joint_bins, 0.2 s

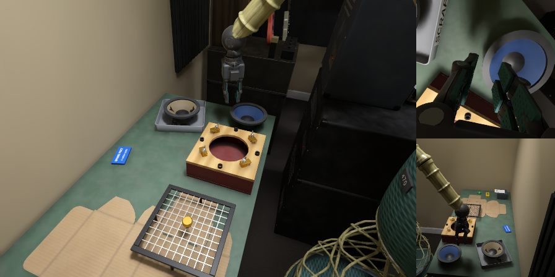R joints 142 8 -5 105 -9 -40 61, 718 -333 151, -5 -3 -100, -89 -45 6, 33. Torso joints 591. Camera 487 486 644, 28 -70 -65, -92 -39 2

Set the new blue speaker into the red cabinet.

131 128 127 134 128 131 128 76 128
